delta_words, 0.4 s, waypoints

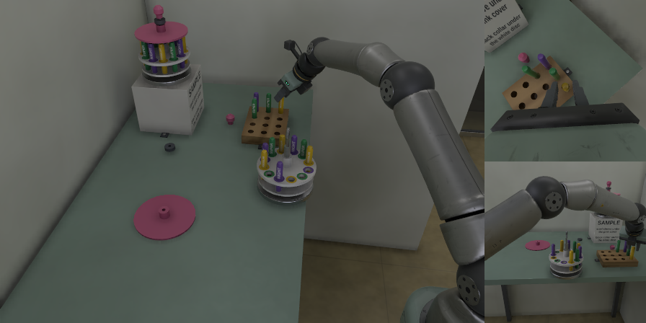R 114 673 1172, -41 82 40, 70 0 71, 28. Base. Camera 767, -1 62 78, 100 2 0

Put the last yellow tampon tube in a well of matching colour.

R right 0 close 16
